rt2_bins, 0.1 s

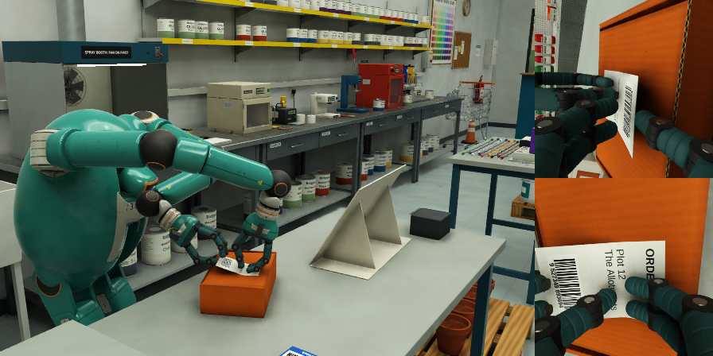R 534 -137 896, -32 -4 -95, 94 14 -32, 7, tips 0 -15 145, 12 9 145, -12 9 145. L 456 -139 913, 84 1 -54, -53 -9 -84, 14, tips 0 18 146, 12 -13 146, -12 -13 146. Base. Camera 948 -1391 1438, -27 94 -23, 96 28 1

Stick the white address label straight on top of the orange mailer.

0 128 128 128 128 128 128 167 128 128 128 128 129 128 128 129 128 128 128 128 128 128 128 237 128 127 128 128 128 128 128 128 128 128 128 128
